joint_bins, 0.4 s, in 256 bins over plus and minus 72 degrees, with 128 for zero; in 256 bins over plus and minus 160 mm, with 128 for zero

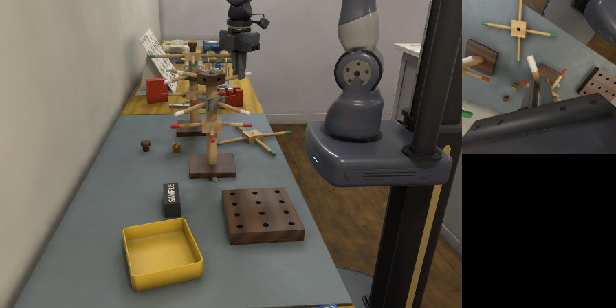R joints 26 12 106 -2 61 -71, 354 -150 1059, -1 -2 -100, -71 70 -1, 9. Torso joints 550. Base. Camera 462 1009 1323, -7 -91 -40, -100 7 1

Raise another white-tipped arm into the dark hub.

123 127 124 127 133 133 0 128 128 128 128
